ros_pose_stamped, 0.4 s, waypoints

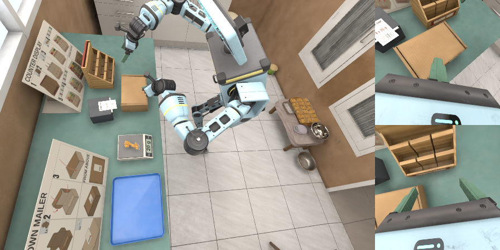R 668 -197 163, 46 0 -89, 1 -100 1, 104. L 551 46 144, 49 -51 -70, -73 -69 0, 0. Base. Camera 553 722 987, -22 -44 -87, -97 13 18
right_pose: {position: {x: 0.6679, y: -0.1971, z: 0.1631}, orientation: {x: 0.971, y: 0.008, z: 0.238, w: 0.002}}
right_gripper: {position: 0.1040}
left_pose: {position: {x: 0.5505, y: 0.0460, z: 0.1437}, orientation: {x: 0.848, y: -0.365, z: 0.353, w: 0.151}}
left_gripper: {position: 0.0000}
base: {forward: 0.0000, left: 0.0000, turn_left: 0.000}

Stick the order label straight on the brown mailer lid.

right_pose: {position: {x: 0.6679, y: -0.1969, z: 0.1630}, orientation: {x: 0.971, y: 0.008, z: 0.238, w: 0.003}}
left_pose: {position: {x: 0.5492, y: 0.1040, z: 0.1853}, orientation: {x: 0.848, y: -0.365, z: 0.353, w: 0.151}}
